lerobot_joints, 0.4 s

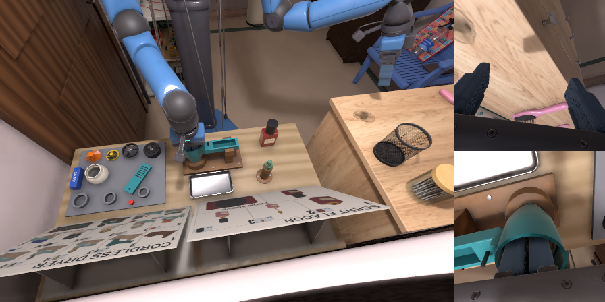R joints -25 18 73 2 -95 -154, 487 -18 885, -7 0 -100, -1 -100 0, 9. L joints 55 11 110 0 -95 -4, 359 620 1045, 24 35 -90, -79 62 3, 94. Torso joints 805. Base. Camera 843 52 1461, -51 6 -86, 11 99 1
{"right_j1.pos": -24.9, "right_j2.pos": 18.2, "right_j3.pos": 73.3, "right_j4.pos": 1.9, "right_j5.pos": -95.3, "right_j6.pos": -154.4, "right_grip.pos": 9, "left_j1.pos": 55.4, "left_j2.pos": 10.6, "left_j3.pos": 109.7, "left_j4.pos": 0.1, "left_j5.pos": -95.0, "left_j6.pos": -3.8, "left_grip.pos": 100, "t1.pos": 805.4, "forward.pos": 0.0, "left.pos": 0.0, "turn_left.pos": 0.0}

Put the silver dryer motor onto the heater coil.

{"right_j1.pos": -24.9, "right_j2.pos": 18.0, "right_j3.pos": 74.3, "right_j4.pos": 1.9, "right_j5.pos": -96.0, "right_j6.pos": -154.4, "right_grip.pos": 7, "left_j1.pos": 55.4, "left_j2.pos": 10.5, "left_j3.pos": 109.7, "left_j4.pos": 0.1, "left_j5.pos": -95.0, "left_j6.pos": -3.8, "left_grip.pos": 100, "t1.pos": 805.4, "forward.pos": -0.1, "left.pos": 0.1, "turn_left.pos": 0.0}
